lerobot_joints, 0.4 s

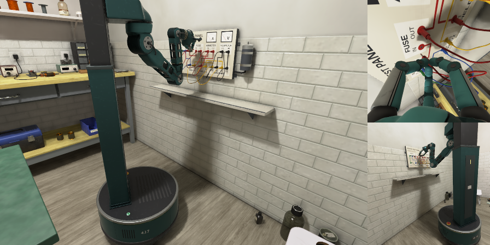R joints -35 47 141 -6 -99 -149, 468 310 1127, 49 67 -56, -77 3 -64, 4, tips 0 -9 151, 9 5 152, -11 6 152. Torso joints 518. Base. Camera -40 -1054 1133, 30 88 -37, 95 -32 1
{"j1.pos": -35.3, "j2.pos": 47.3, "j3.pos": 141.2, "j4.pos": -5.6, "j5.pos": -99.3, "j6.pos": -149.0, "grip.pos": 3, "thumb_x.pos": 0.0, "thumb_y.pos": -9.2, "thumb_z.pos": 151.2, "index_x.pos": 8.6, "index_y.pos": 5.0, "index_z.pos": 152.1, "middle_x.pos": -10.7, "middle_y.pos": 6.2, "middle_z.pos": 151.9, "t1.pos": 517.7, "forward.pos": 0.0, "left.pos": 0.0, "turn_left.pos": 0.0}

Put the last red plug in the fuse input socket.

{"j1.pos": -37.9, "j2.pos": 44.9, "j3.pos": 140.2, "j4.pos": -10.7, "j5.pos": -95.3, "j6.pos": -151.3, "grip.pos": 0, "thumb_x.pos": 0.0, "thumb_y.pos": -7.2, "thumb_z.pos": 149.8, "index_x.pos": 2.5, "index_y.pos": 1.1, "index_z.pos": 148.0, "middle_x.pos": -4.3, "middle_y.pos": 2.1, "middle_z.pos": 148.2, "t1.pos": 517.7, "forward.pos": 0.0, "left.pos": 0.0, "turn_left.pos": 0.0}
